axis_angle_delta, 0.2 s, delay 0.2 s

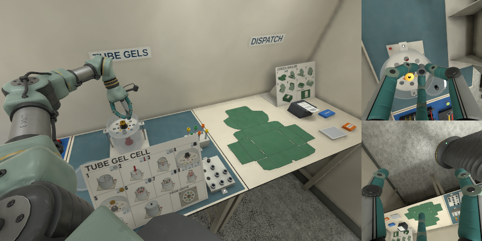R 308 -459 1346, 0 0 -100, 0 100 0, 142, tips 0 -82 147, 71 41 147, -71 41 147. L 437 579 1094, 0 -29 -96, -27 -92 28, 17, tips 0 16 146, 14 -8 146, -14 -8 146. Base. Head 33 40. Camera 95 47 1549, 64 41 -65, 54 -84 0

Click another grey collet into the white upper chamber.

right position: 0.1 0.0 0.0; rotation: 0.13 0.99 -0.03 0.1
left position: -0.2 0.2 -2.6; rotation: 0.93 0.31 0.18 0.1; gripper: 0.2; thumb: 0.0 -0.8 -0.4; index: -0.9 0.6 -0.5; middle: 1.0 0.6 -0.5
base: 0.0 0.0 0.0
